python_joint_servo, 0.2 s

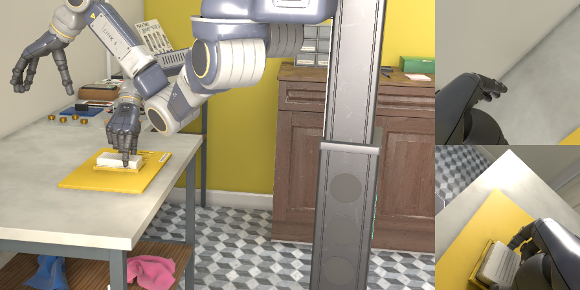R joints 53 76 -100 83 114 -67 -79, 450 -177 34, 1 0 -100, -16 99 -1, 33, tips 15 14 124, 15 80 125, 7 45 63, -10 42 56, -22 42 51. L joints -46 65 28 81 -40 -99 3, 571 -5 238, 0 0 -100, -100 0 0, 96, tips 15 12 123, 21 -106 124, 4 -106 125, -13 -107 122, -28 -104 102. Torso joints 585. Base. Camera -172 1125 489, 27 -92 -28, -96 -29 2
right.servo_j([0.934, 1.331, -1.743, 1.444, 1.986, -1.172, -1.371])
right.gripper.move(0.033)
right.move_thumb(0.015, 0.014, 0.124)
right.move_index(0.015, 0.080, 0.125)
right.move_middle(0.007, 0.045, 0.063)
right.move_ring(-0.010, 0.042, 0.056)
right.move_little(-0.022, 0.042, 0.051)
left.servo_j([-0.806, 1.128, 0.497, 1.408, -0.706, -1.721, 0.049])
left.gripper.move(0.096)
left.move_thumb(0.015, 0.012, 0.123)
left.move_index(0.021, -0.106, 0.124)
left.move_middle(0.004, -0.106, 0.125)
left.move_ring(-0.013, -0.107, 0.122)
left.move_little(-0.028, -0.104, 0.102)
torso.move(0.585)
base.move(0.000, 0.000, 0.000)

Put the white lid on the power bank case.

right.servo_j([0.932, 1.332, -1.742, 1.445, 1.985, -1.173, -1.368])
right.gripper.move(0.020)
right.move_thumb(0.015, 0.013, 0.124)
right.move_index(0.015, 0.081, 0.125)
right.move_middle(0.007, 0.044, 0.064)
right.move_ring(-0.010, 0.041, 0.056)
right.move_little(-0.022, 0.042, 0.050)
left.servo_j([-0.806, 1.129, 0.497, 1.406, -0.706, -1.721, 0.049])
